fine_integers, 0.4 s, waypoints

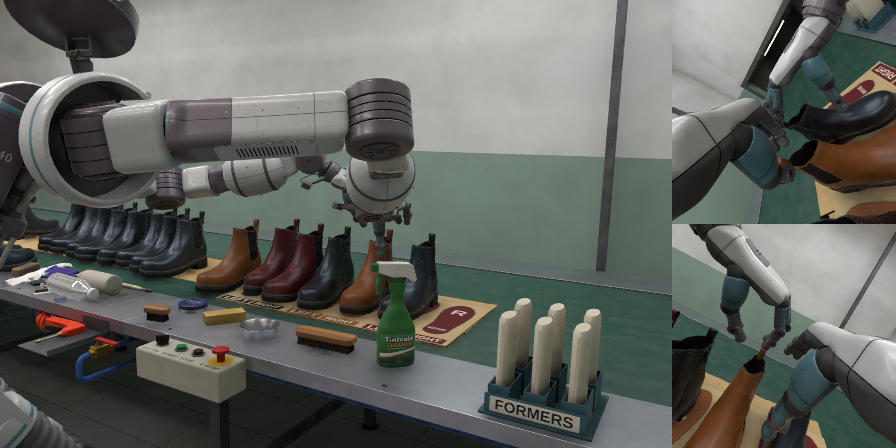R 880 -218 955, 50 24 -83, 82 17 54, 119, tips 21 -14 152, 30 128 154, 6 131 154. L 907 -122 984, 44 -6 -89, -37 90 -24, 34, tips 21 -31 153, 29 -85 155, 6 -86 155. Base. Camera -403 -1236 1253, 71 68 -16, 69 -72 1
87992,-21764,95481,17211,21922,7585,11900,2131,-1368,15187,2991,12751,15429,551,13065,15415,90740,-12168,98419,-5879,26326,-2186,3378,2088,-3117,15282,2948,-8499,15481,596,-8570,15468,0,0,0

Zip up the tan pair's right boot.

88397,-21571,94363,17253,21832,7459,11900,2177,-1318,15173,2996,12986,15391,530,12996,15475,90752,-12165,97274,-5879,26327,-2185,3007,2088,-3317,15382,2948,-8099,15481,596,-8170,15468,-4,-1,-2
